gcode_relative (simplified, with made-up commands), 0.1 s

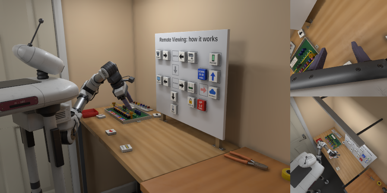R 538 -193 181, 46 -14 -88, -72 -64 -27, 68. Base. Camera -317 -1136 523, 70 68 -23, 69 -72 -3

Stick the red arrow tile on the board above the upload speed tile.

G91 G1 X-4.5 Y8.0 Z-8.0 A2.0 B1.3 C-3.4 S67.8
